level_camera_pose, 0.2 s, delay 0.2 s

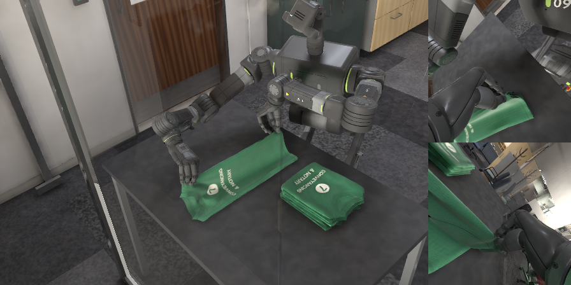R -166 1037 1118, 2 92 -38, 65 -30 -70, 0, tips 14 36 125, 21 49 125, 6 51 126, -13 47 121, -28 49 109. L 152 1036 1385, 19 95 -25, 60 -31 -74, 0, tips 15 -36 125, 21 -50 126, 3 -51 126, -13 -47 122, -28 -49 110. Base. Camera 1152, -5 62 79, 100 9 0
R458759529502592462565470430000t500500500i500500500m500500500r500500500l500500500 L538759596519595475560469426000t500500500i500500500m500500500r500500500l500500500 B500500500

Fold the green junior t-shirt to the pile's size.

R456765533505592460565467432001t505536483i497481491m499489494 L535765600521594473559466427000t504464483i498521490m502511494
